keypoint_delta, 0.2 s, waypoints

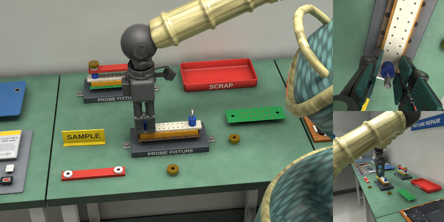R -80 884 1106, 0 100 0, 9 0 -100, 28. Camera 963, -2 61 79, 100 3 0

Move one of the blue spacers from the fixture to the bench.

R499500500502500483499501517
